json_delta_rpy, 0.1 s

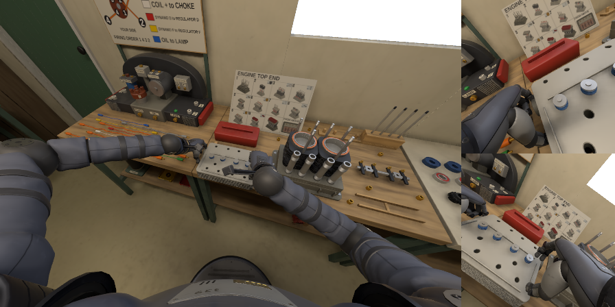R 476 -69 114, 25 7 -97, 96 -14 24, 55, tips 15 12 124, 23 82 125, 7 81 125, -10 40 66, -21 39 59. L 593 147 36, 0 -21 -98, -97 25 -5, 42, tips 15 -7 124, 15 -85 126, 6 -43 74, -10 -40 66, -21 -39 60. Base. Head 2 49. Camera 128 2 608, 65 2 -76, 3 -100 0

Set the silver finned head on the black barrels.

{"right": {"position": {"x": -6.4, "y": -4.0, "z": 1.3}, "rotation": {"roll": 0.6, "pitch": -3.4, "yaw": 1.7}, "grip": 0.61, "thumb": {"thumb_x": 0.1, "thumb_y": -1.4, "thumb_z": 0.0}, "middle": {"middle_x": 0.0, "middle_y": 1.1, "middle_z": -0.3}}, "left": {"position": {"x": 0.5, "y": -0.5, "z": 0.1}, "grip": 0.43}}
